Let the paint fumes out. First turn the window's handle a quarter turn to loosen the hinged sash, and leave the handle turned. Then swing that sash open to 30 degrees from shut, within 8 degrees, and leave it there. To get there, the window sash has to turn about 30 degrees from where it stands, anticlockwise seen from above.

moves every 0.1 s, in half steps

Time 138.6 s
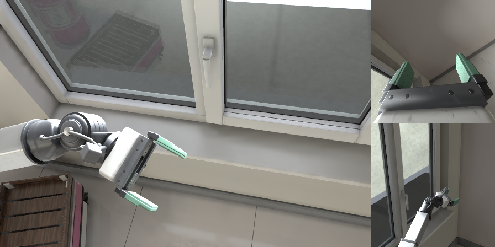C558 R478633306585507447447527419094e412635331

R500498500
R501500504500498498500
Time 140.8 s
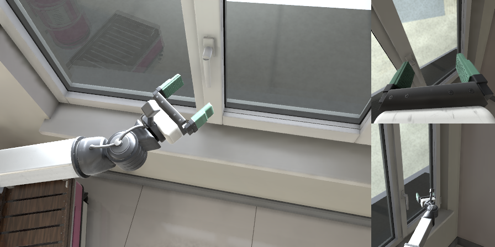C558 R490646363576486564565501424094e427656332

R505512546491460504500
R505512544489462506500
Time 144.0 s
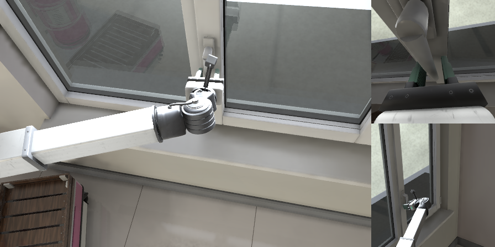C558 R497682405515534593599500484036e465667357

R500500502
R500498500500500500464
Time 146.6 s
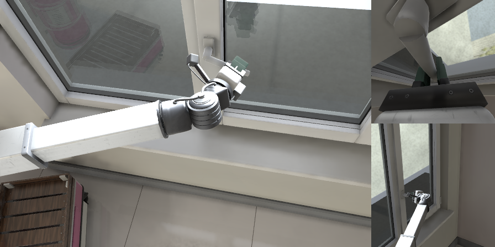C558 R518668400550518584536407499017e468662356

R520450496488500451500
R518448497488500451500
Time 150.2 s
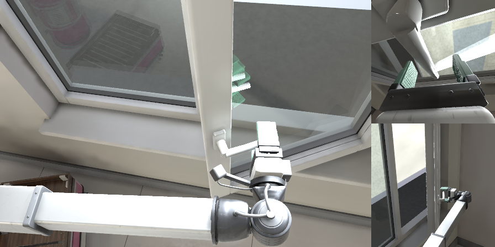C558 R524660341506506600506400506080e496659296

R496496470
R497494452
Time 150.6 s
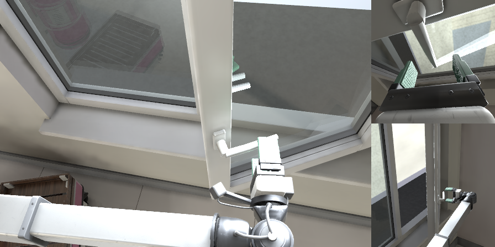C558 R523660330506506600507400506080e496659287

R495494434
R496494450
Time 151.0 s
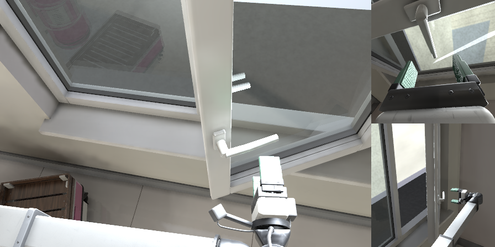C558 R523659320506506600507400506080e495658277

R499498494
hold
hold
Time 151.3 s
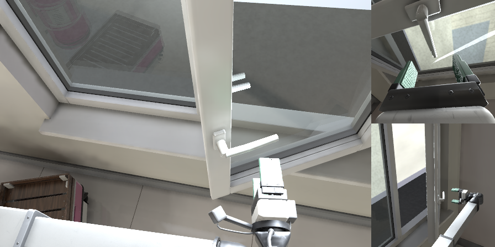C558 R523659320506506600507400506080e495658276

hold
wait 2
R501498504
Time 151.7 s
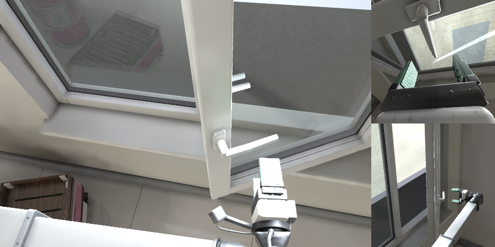C558 R523659320506506600507400506080e495658276

hold
hold
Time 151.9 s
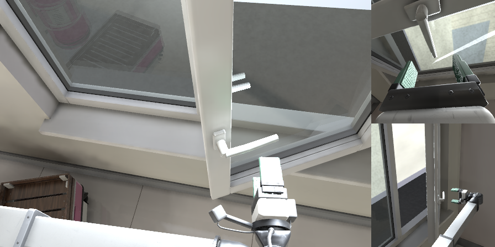C558 R523659320506506600507400506080e495658277

hold
hold
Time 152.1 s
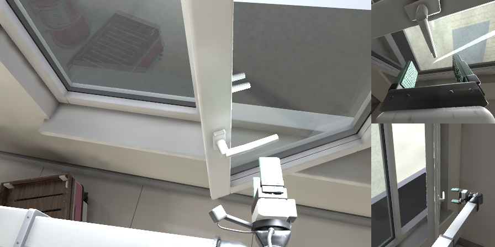C558 R523659320506506600507400506080e495658277

hold
hold
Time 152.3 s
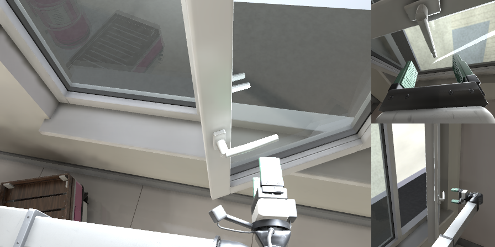C558 R523659320506506600507400506080e495658277

hold
hold
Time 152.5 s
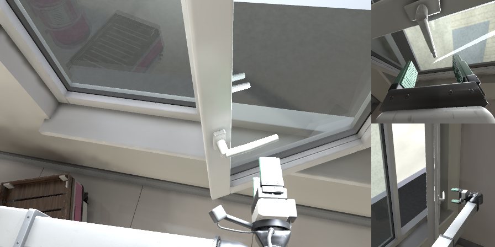C558 R523659320506506600507400506080e495658277

done
